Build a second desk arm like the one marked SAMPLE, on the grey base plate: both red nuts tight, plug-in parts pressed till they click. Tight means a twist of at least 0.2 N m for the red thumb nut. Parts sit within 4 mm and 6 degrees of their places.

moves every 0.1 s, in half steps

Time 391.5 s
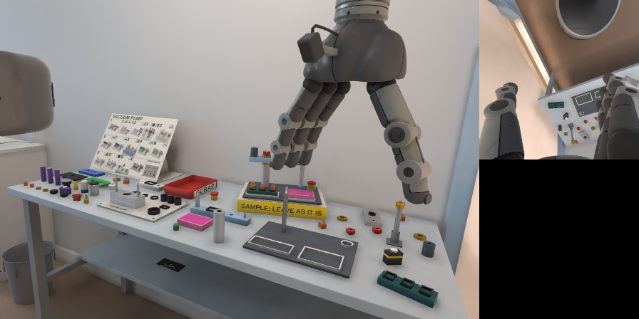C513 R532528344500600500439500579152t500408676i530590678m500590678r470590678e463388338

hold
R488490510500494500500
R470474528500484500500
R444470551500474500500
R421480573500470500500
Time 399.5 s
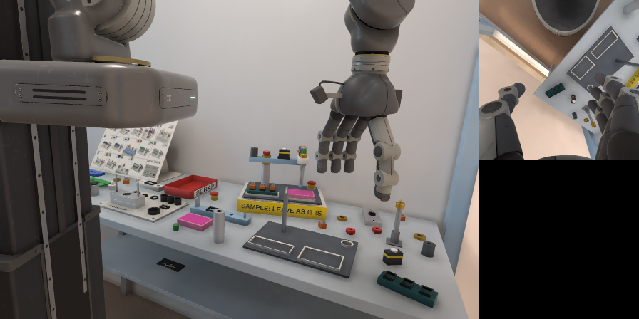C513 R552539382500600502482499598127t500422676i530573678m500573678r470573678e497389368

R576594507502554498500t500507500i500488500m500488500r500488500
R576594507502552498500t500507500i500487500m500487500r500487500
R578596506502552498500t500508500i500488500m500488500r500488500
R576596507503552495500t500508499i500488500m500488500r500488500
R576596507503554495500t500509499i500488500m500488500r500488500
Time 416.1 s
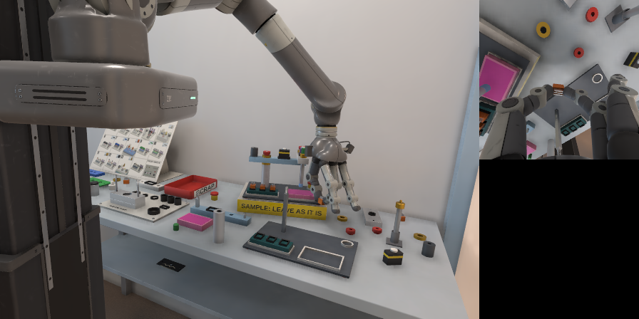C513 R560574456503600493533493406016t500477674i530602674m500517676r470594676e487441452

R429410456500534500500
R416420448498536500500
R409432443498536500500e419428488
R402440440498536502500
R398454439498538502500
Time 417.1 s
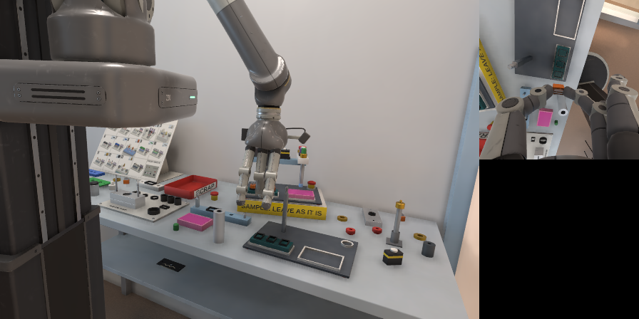C513 R515564429499600493468493406016t500477674i530602674m500517676r470594676e458416448

R488610490500508500500e550582542
R495588495500502500500e540568530
R498558498
R498532500
R500514500
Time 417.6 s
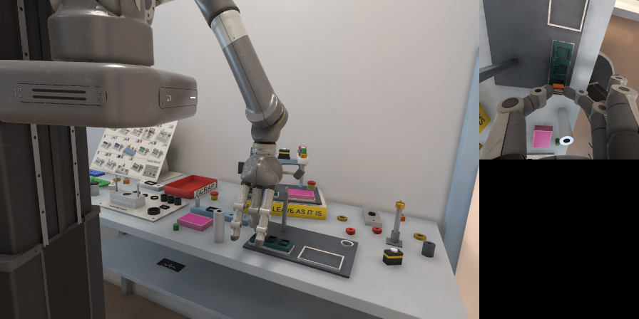C513 R513586428498600492465492407016t500477674i530602674m500517676r470594676e467433455

hold
R500502500
R500500500
hold
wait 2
R500502500
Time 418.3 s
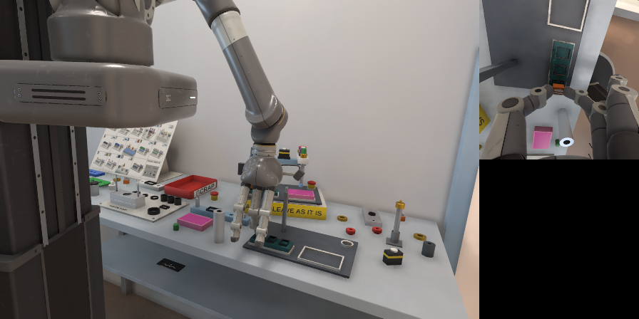C513 R513587428499600493465493407016t500477674i530602674m500517676r470594676e468433455

R500508498500502498500
R500510498
R500510500500502500500
R500510500
R500508500
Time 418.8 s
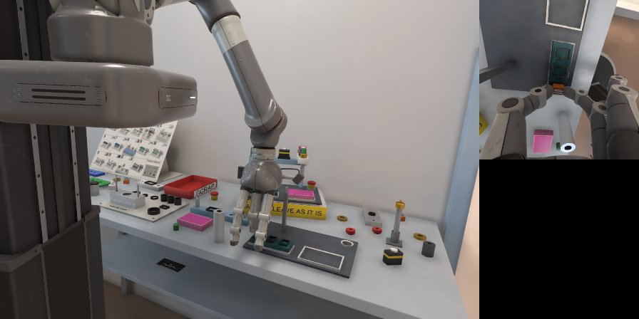C513 R513589427499600492463493407016t500477674i530602674m500517676r470594676e468436456

R500506500
hold
hold
hold
hold
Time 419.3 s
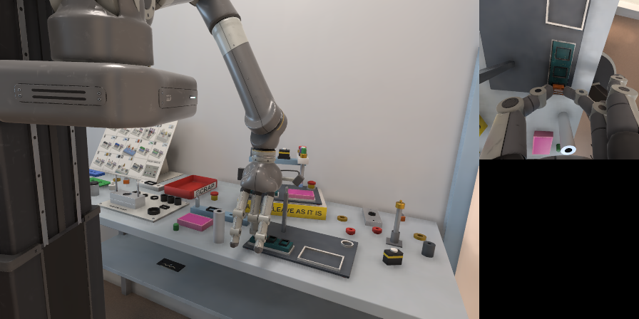C513 R513590427499600493463493407016t500477674i530602674m500517676r470594676e469436456

R500504500
R500508500
R500510500
hold
hold
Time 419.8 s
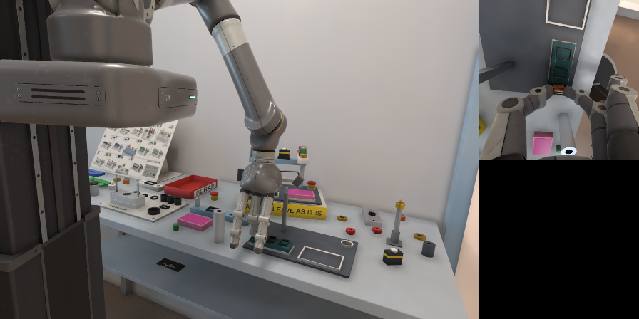C513 R513590427499600493463493407016t500478674i530602674m500517676r470594676e469437457

R500506498t500513495i500506497m500480491
Rt500505498i500502499m500492497
R500504500t500499500i500499500m500501500
R500502500t500498500m500502500
R500494498t500497500i500498501m500502500
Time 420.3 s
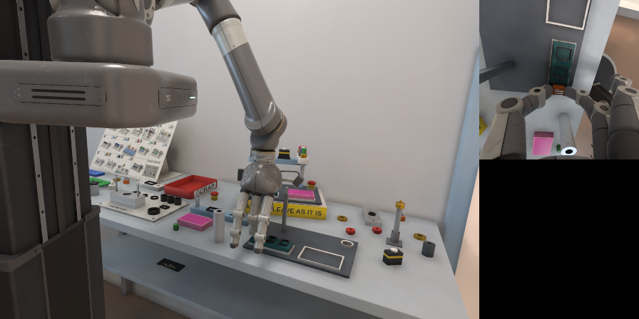C513 R513590427499600493463493407020t500476674i530601674m500519676r470594676e469437457

R498482500t500499500m500499500
R494462511500496500500t500495501i500506497m500506501r500507497
R487448529500492500500t500492501i500514491m500510502r500515492
R472454562500486500500i500517488m500511502r500522488e432464496
R460468596500482502500r500517489e413480503
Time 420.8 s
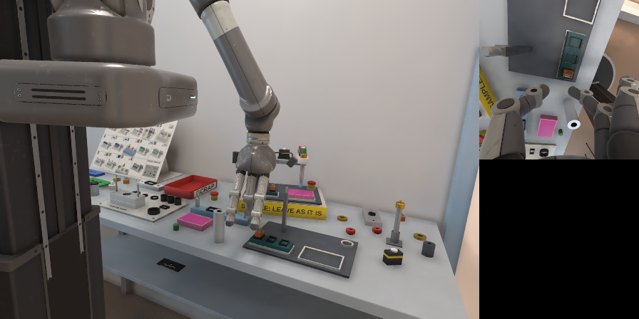C513 R509580438500600493471493405037t500469675i530616665m500529678r470612667e460428454

R455478612500480500500t500497501i500509492r500513491e421488502
R451484612500482500500m500502500r500509492e452480492
R453486612500482502500i500505496r500507494e481476487
R455488614500482502500r500505496e488486492
R453490616502484500500i500505496e487494496
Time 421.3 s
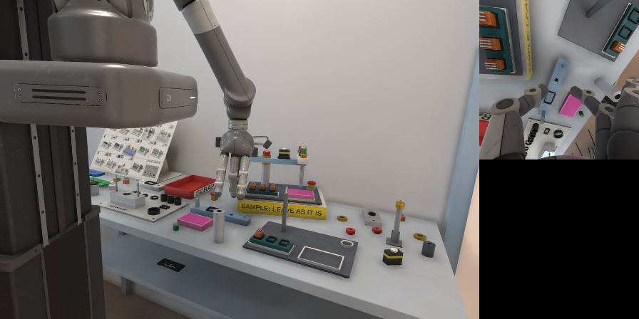C513 R496575470500600493488493401042t500466676i530621660m500531678r470624657e447423453

R451492614502484500500i500505496e490502502
R451496612500484502500e489514508
R453500612500482502500e488526514
R453508612502480502500i500502498e497532517
R456518607502480502500e498542521
